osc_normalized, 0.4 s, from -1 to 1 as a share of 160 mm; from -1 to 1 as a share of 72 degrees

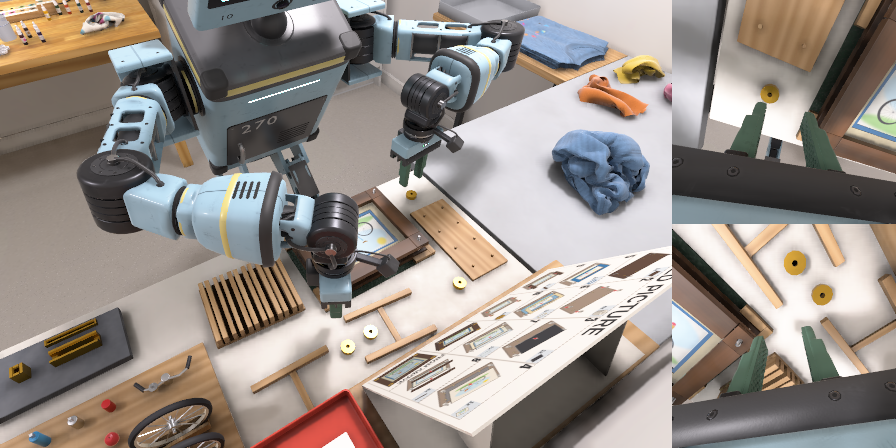R 587 -123 83, -2 1 -100, 88 -48 -2, 38. L 396 198 81, 0 0 -100, 13 -99 0, 38. Base. Camera 904 -303 706, -57 33 -75, 52 86 -1

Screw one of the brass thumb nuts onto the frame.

[0.313, -0.045, -0.230, 0.003, -0.006, 0.371, 0.31, -0.030, 0.100, -0.208, 0.004, 0.002, 0.049, 0.31, 0.000, 0.000, 0.000]
